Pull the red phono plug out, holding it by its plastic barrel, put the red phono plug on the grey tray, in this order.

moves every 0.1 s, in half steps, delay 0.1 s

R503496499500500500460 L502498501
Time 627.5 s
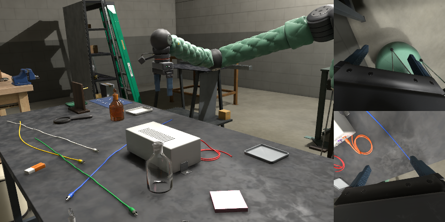C515 R493563542500600500455500590110e563539641 L662685458486599502473494596110e791617489

R505496491500500500460e495492496
R511498480500498500460e491482495
R520502460500496500460e484474486 L501498498
R528504438500494500460e477476473
R534508421500492500460
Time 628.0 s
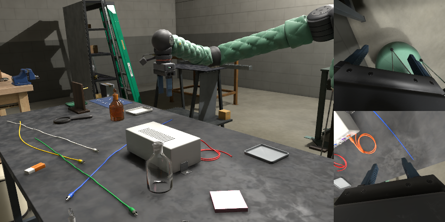C515 R495564536500600500454500589055e562535640 L662685458486599502473494596110e791617489

R538510407500490500475
R541512404500490500500
R541512406499490502500e475502438
R538514407499492502500e474490440
R541514406500492500500
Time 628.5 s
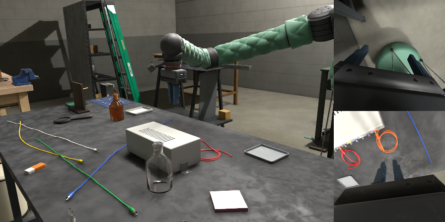C515 R504568511500600500446500584019e555536626 L662685458486599502473494596110e791617489

R539516410500492500500
R538520409498490499500
R536520413498492499500
R537524416500494500500
R534528421499494502500
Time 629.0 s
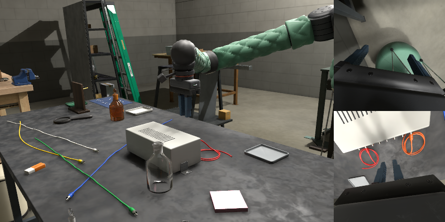C515 R514574487500600500440500580019e550539607 L662685458486599502473494596110e791617489

R530530430499494502500
R526530443500496500500
R516522465
R510512484
R506502494
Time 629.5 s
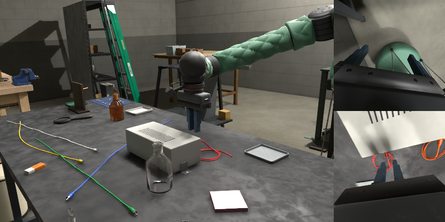C515 R519582472500600500437500578019e548543593 L662685458486599502473494596110e791617489

hold
R503498499
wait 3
R504494499
hold
R504494499
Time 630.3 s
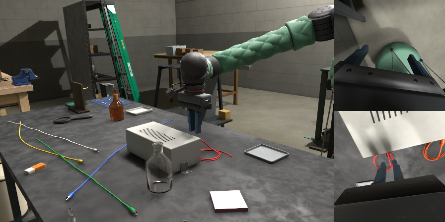C515 R519582471500600500437500578019e548543593 L662685458486599502473494596110e791617489

hold
hold
R498506495
R491518489500498500500
R490528486
R491534489
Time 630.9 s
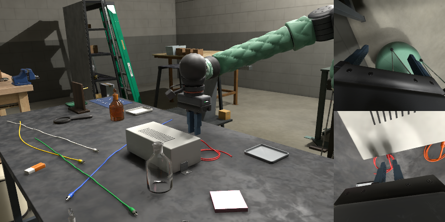C515 R518584470500600500437500577019e548544591 L662685458486599502473494596110e791617489

R496530494
R499522497
R503512499
R504504499
hold
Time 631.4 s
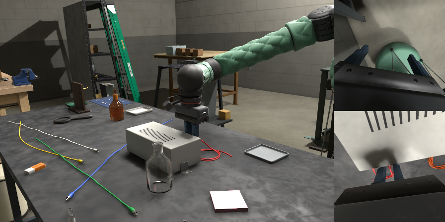C515 R517592469500600500437500577019e549547590 L662685458486599502473494596110e791617489

R503498499500500500481
Re503508492
hold
hold
hold
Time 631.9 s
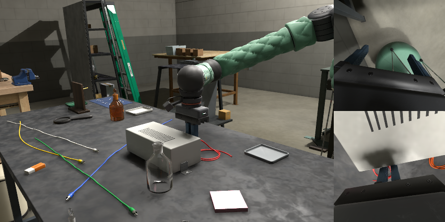C515 R517592469500600500436500577009e550547590 L662685458486599502473494596110e791617489

hold
R509496505
R514496509
R520498515
R525496519
R522496516
R516498510
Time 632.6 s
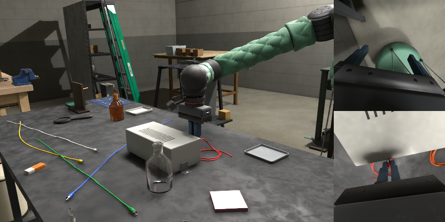C515 R520592472500600500436500577009e550548593 L662685458486599502473494596110e791617489

R509498503
hold
hold
hold
R504488501499504502500
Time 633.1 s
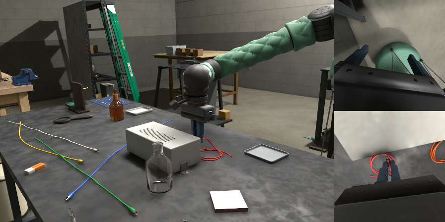C515 R522592473500600500436500577009e550548595 L662685458486599502473494596110e791617489

R504476501499510502500
R509460499500518500500
R516452497500526500500
R529454495500532500500
R540462495500534500500
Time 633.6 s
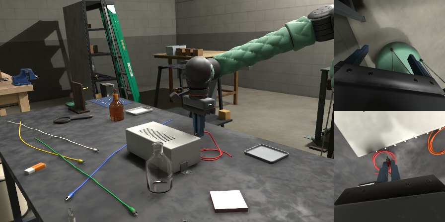C515 R523585473500600500447500585009e550546595 L662685458486599502473494596110e791617489

R546470495500536500500e498498493
R549478493503536499500e493484496
R551484492501536498500e495488496
R551488492500536500500e500502494
R553494495500536500500e499500496
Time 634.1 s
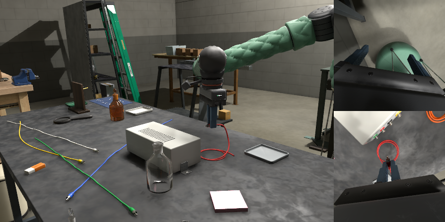C515 R535578471500600500478500598009e549544594 L662685458486599502473494596110e791617489

R555494494500536500500e493484496
R555494494500536500500e496492492
R555496494501536498500e501506490
R553496493501534498500e498498487
R553500493500536500500e494486492
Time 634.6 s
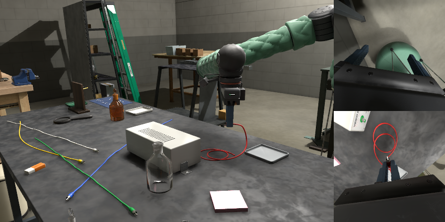C515 R549577470500600500513500599009e548543593 L662685458486599502473494596110e791617489

R553502495500536500500e497496490
R551504494500536500500
R551510494500534500500
R549512493500534500500
R546516495500534500500
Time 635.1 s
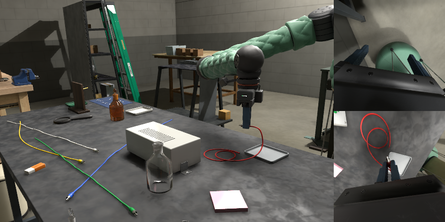C515 R563579468500600500545500589009e548544591 L662685458486599502473494596110e791617489

R544520494500534500500
R542524495500532500500
R540528495500534500500
R537530496500532500500
R531528496500528500500
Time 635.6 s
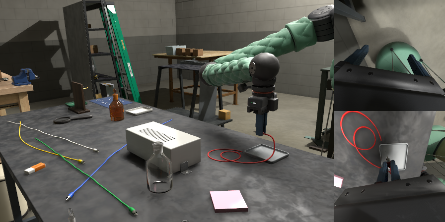C515 R574586466500600500571500570009e551552588 L662685458486599502473494596110e791617489

R524524498500520500500
R515516499500512500500
R507506498500506500500
hold
hold
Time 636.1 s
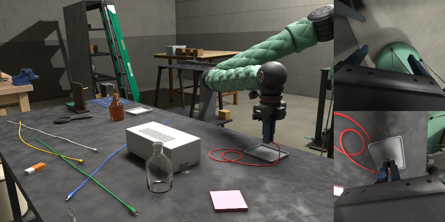C515 R579592466500600500582500558009e553557586 L662685458486599502473494596110e791617489

hold
R503506499
R501518496
R501530496
R501536498
R500530500
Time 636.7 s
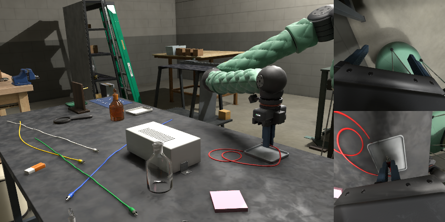C515 R578596465500600500582500557009e554558586 L662685458486599502473494596110e791617489

R502522501
R503512499
R503504499
hold
hold
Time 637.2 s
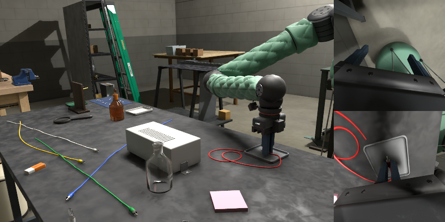C515 R578602465500600500582500558009e555561587 L662685458486599502473494596110e791617489

hold
R502498501500500500513
hold
hold
hold
R503490499
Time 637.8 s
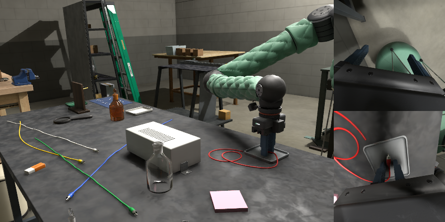C515 R578602465500600500582500558022e555561587 L662685458486599502473494596110e791617489

R503476499
R503452499499500502540
R502426501500500500540e478454490
R502408501500500500540e466426488
R503402499500500500540e462408489
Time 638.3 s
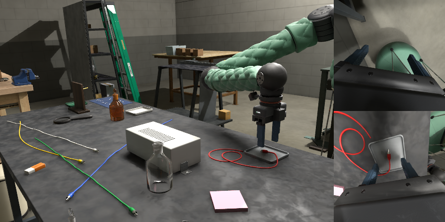C515 R578590465500600500582500557073e553556586 L662685458486599502473494596110e791617489

R503418499500500500527e468414489
R503444499e482446492
R503468499
R502486501
R502494501
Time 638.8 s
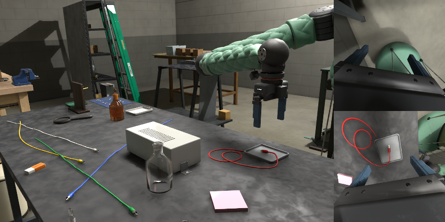C515 R578575465500600500582500557110e546538584 L662685458486599502473494596110e791617489

hold
hold
hold
hold
hold
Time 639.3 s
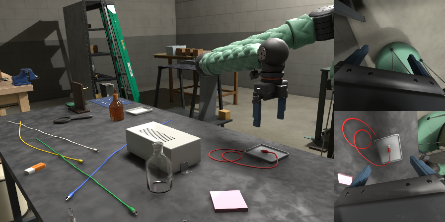C515 R578574465500600500582500557110e546538584 L662685458486599502473494596110e791617489

hold
hold
hold
hold
hold
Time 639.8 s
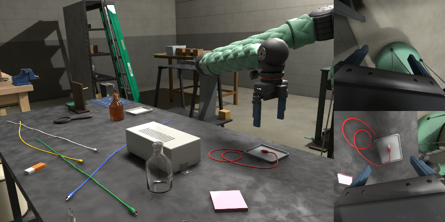C515 R578574465500600500582500557110e546538584 L662685458486599502473494596110e791617489

done
